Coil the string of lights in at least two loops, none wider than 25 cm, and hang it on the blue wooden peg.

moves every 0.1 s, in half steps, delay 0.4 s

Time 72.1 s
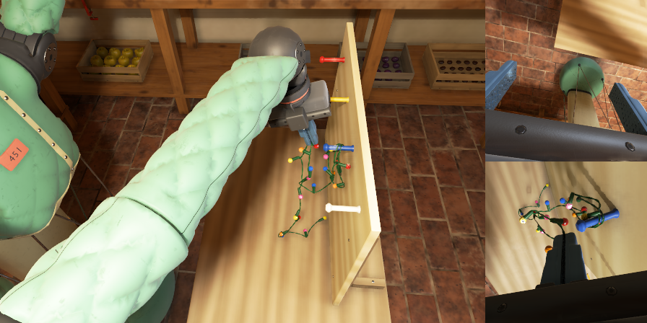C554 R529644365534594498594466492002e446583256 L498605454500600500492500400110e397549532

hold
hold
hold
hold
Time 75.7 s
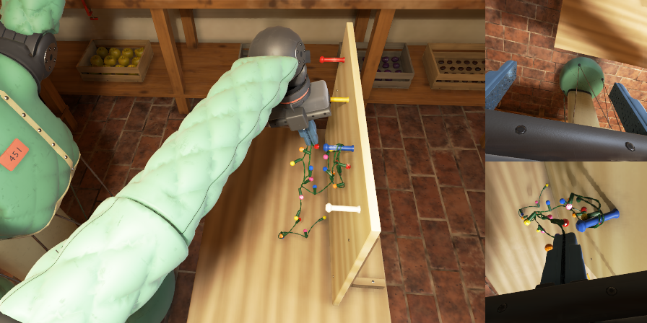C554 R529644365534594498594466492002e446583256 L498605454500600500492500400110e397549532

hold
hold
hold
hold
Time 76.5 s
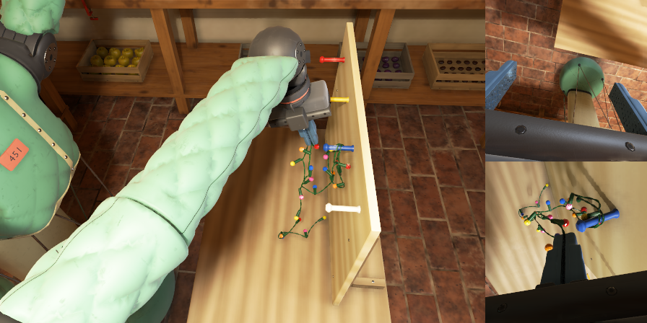C554 R529644365534594498594466492002e446583256 L498605454500600500492500400110e397549532

hold
hold
hold
hold
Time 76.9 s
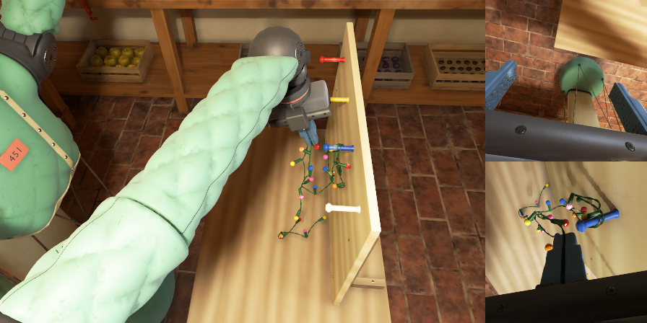C554 R529644365534594498594466492002e446583256 L498605454500600500492500400110e397549532

hold
hold
hold
hold
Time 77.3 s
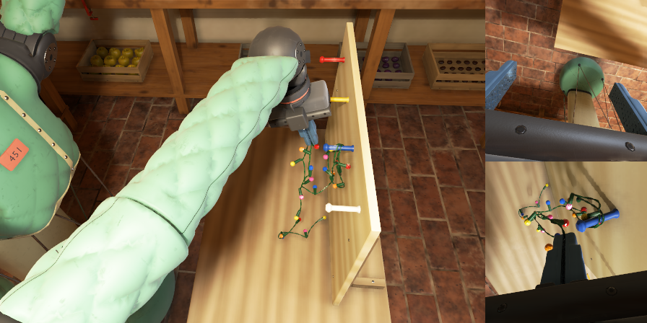C554 R529644365534594498594466492002e446583256 L498605454500600500492500400110e397549532

hold
hold
hold
hold
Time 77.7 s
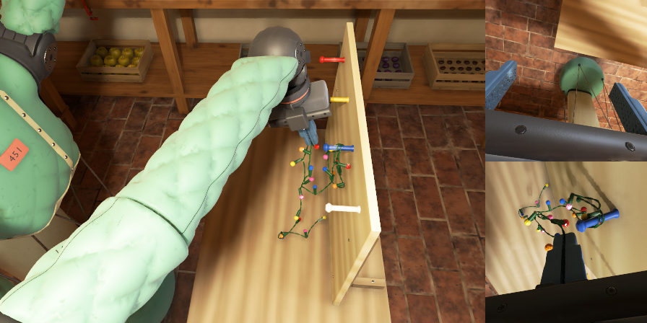C554 R529644365534594498594466492002e446583256 L498605454500600500492500400110e397549532

hold
hold
hold
hold
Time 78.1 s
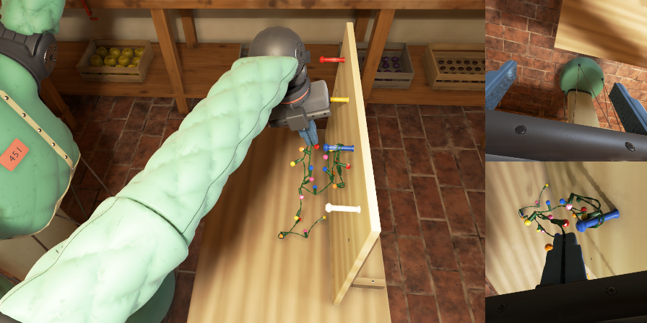C554 R529644365534594498594466492002e446583256 L498605454500600500492500400110e397549532

hold
hold
hold
hold
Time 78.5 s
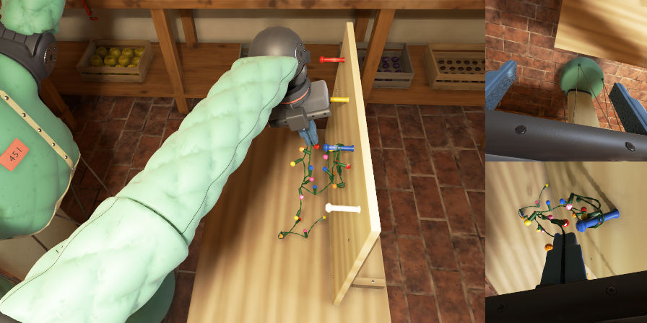C554 R529644365534594498594466492002e446583256 L498605454500600500492500400110e397549532

hold
hold
hold
hold
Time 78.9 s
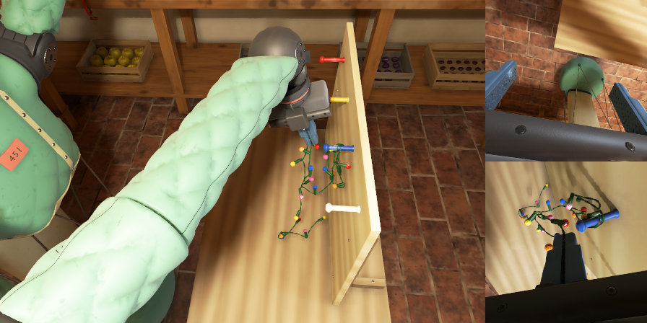C554 R529644365534594498594466492002e446583256 L498605454500600500492500400110e397549532

hold
hold
hold
hold
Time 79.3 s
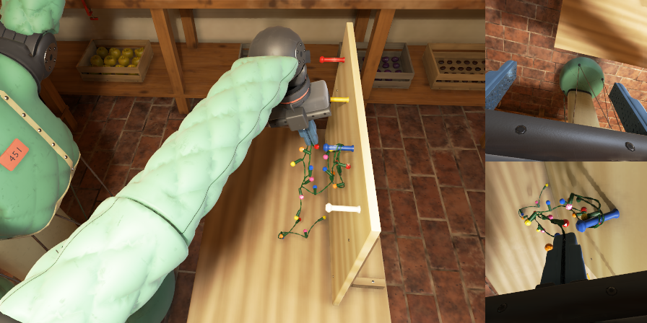C554 R529644365534594498594466492002e446583256 L498605454500600500492500400110e397549532

hold
hold
hold
hold
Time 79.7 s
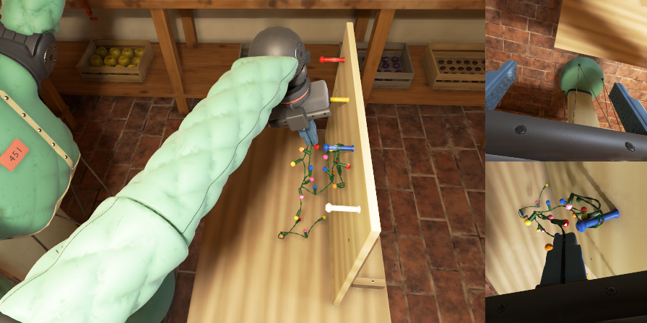C554 R529644365534594498594466492002e446583256 L498605454500600500492500400110e397549532

hold
hold
hold
hold
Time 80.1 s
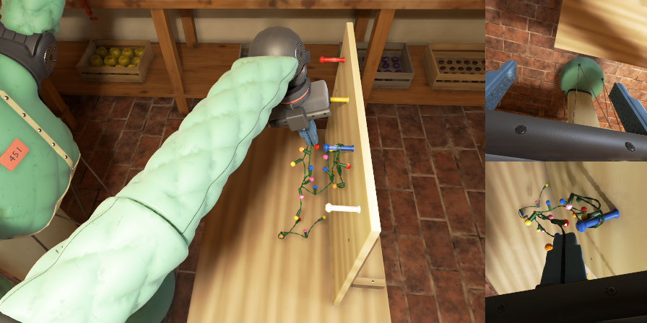C554 R529644365534594498594466492002e446583256 L498605454500600500492500400110e397549532

hold
hold
hold
hold
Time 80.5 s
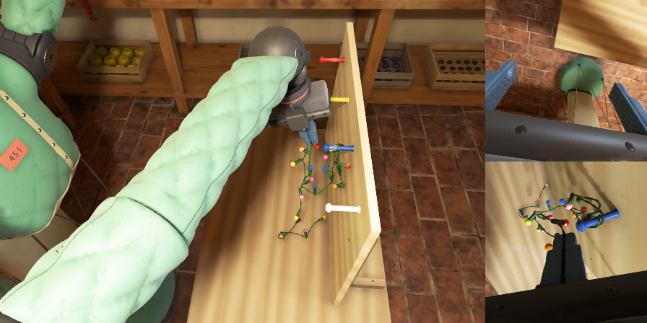C554 R529644365534594498594466492002e446583256 L498605454500600500492500400110e397549532

hold
hold
hold
hold
